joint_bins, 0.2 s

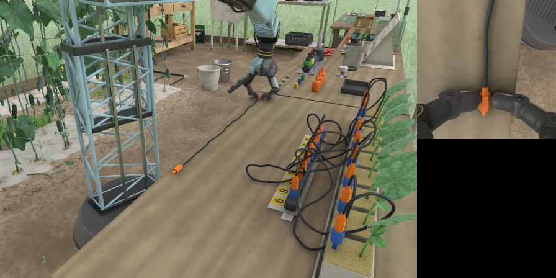R joints -5 100 62 111 72 -68 102, 332 454 8, -5 -2 -100, -94 -34 6, 14, tips 0 -21 158, 30 125 157, 0 16 160, -30 125 157. Torso joints 755. Base. Camera 1195 -618 495, -66 60 -45, 67 74 1

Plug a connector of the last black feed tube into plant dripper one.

128 128 128 128 128 128 128 10 128 130 128 128 128 128 128 126 128 128 128 128 128 128 128 128
